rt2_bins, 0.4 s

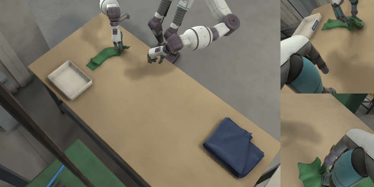R 708 103 80, -8 12 -99, 82 57 0, 5, tips 22 48 152, 30 72 154, 6 73 154. L 680 416 156, 1 0 -100, -64 77 0, 23, tips 21 -28 153, 22 -87 155, 9 -54 93. Base. Camera 1520 1111 1677, -34 -35 -88, -68 73 -2

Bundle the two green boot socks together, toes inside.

0 131 125 130 140 138 127 255 128 128 128 128 128 128 128 128 128 128 128 128 128 128 128 207 128 128 128 128 128 128 128 128 128 128 128 128
